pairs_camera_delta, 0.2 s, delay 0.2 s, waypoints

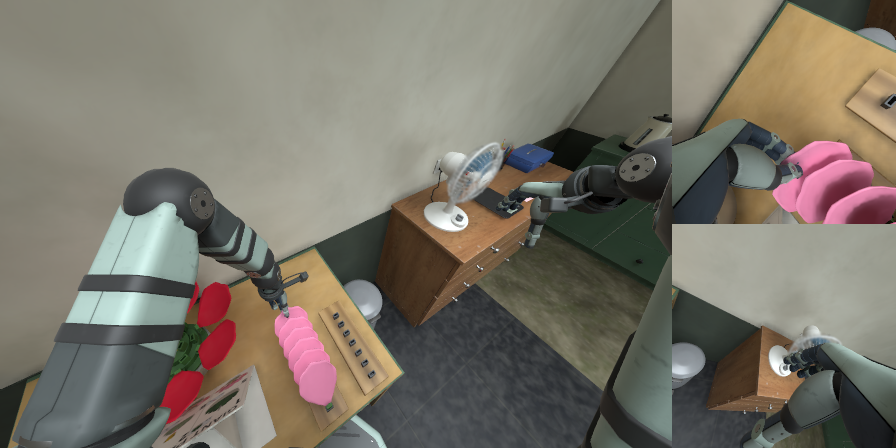R 345 -1 432, 0 71 71, 3 -71 71, 81, tips 13 -10 103, 18 89 104, 3 90 105, -11 90 102. L -150 266 671, 28 93 25, 44 11 -89, 0, tips 13 -35 105, 20 -45 105, 7 -44 106, -8 -34 51. Base. Camera 825, 0 -71 -71

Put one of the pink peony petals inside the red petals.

R: position x=+0 y=+0 z=+0 rotation rx=+0.1 ry=+0.0 rz=+0.0 | L: position x=-15 y=-43 z=-7 rotation rx=-0.1 ry=+0.0 rz=+0.0 thumb thumb_x=+1 thumb_y=-13 thumb_z=-5 index index_x=-1 index_y=+4 index_z=-2 middle middle_x=-1 middle_y=+8 middle_z=-4 ring ring_x=+0 ring_y=+0 ring_z=-2 | base forward=+0 left=+0 turn_left=+0.0
